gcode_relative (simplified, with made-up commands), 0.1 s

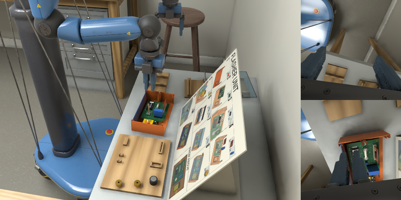R 390 -194 85, 1 -1 -100, 100 -7 1, 13. L 412 147 137, 0 0 -100, 99 13 0, 94. Base. Camera 542 -1037 695, -14 77 -62, 98 18 0

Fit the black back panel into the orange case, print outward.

T1 G91 G1 X19.4 Y18.0 Z1.6 A0.0 B-0.1 C1.0 S19.6
